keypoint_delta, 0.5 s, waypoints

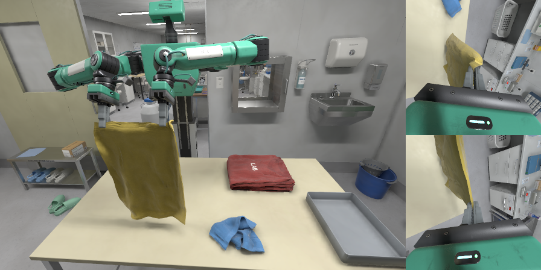R -344 216 583, -4 88 -47, -6 -47 -88, 3. L -137 212 564, -4 88 -47, -6 -47 -88, 4. Base. Camera 679, -2 42 91, 100 4 0

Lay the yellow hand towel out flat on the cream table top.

R500510499499497496500501504 L501510499500501504499497496 B500500500
